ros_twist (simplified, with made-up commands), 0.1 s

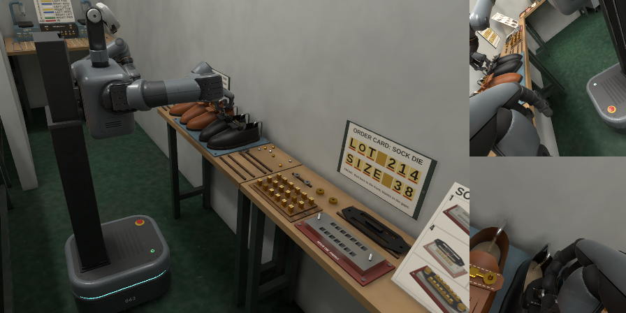R 563 -34 879, 0 -1 -100, 98 -21 0, 0, tips 17 33 108, 25 55 109, 6 45 65, -13 42 57. L 250 441 876, 2 0 -100, -21 98 0, 45, tips 17 -4 124, 27 -88 125, 6 -44 75, -13 -40 66. Base. Camera -140 -1425 1485, 42 77 -48, 88 -47 3

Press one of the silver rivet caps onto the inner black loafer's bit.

right_twist: {linear: {x: 0.000, y: 0.000, z: -0.016}, angular: {x: 0.00, y: 0.00, z: 0.00}}
right_gripper: {position: 0.000}
right_thumb: {thumb_x: 0.000, thumb_y: 0.000, thumb_z: 0.000}
right_index: {index_x: 0.000, index_y: 0.000, index_z: 0.000}
right_middle: {middle_x: 0.000, middle_y: 0.000, middle_z: 0.000}
right_ring: {ring_x: 0.000, ring_y: 0.000, ring_z: 0.000}
left_twist: {linear: {x: 0.000, y: 0.000, z: 0.000}, angular: {x: 0.00, y: 0.00, z: 0.00}}
left_gripper: {position: 0.045}
left_thumb: {thumb_x: 0.000, thumb_y: 0.000, thumb_z: 0.000}
left_index: {index_x: 0.000, index_y: 0.000, index_z: 0.000}
left_middle: {middle_x: 0.000, middle_y: 0.000, middle_z: 0.000}
left_ring: {ring_x: 0.000, ring_y: 0.000, ring_z: 0.000}
cmd_vel: {linear: {x: 0.000, y: 0.000}, angular: {z: 0.00}}
